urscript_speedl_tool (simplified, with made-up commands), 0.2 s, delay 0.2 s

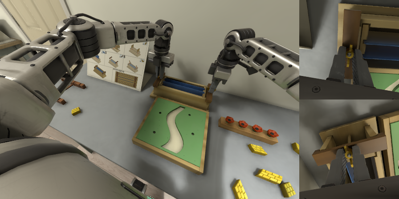R 287 333 376, 1 100 0, -46 0 -89, 13. L 53 332 482, 0 100 0, 83 -1 -55, 13. Base. Head 26 47. Camera 1297, 0 73 68, 100 0 0

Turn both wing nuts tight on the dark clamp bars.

right: speedl(in_tool([0.001, 0.001, 0.001, -0.03, 0.02, 0.84]), a=5)
right: rq_move(149)
left: speedl(in_tool([0.000, 0.000, 0.000, 0.00, 0.01, 0.10]), a=5)
left: rq_move(149)
set_base([0.000, 0.000, 0.00])
set_head([0.00, 0.00])
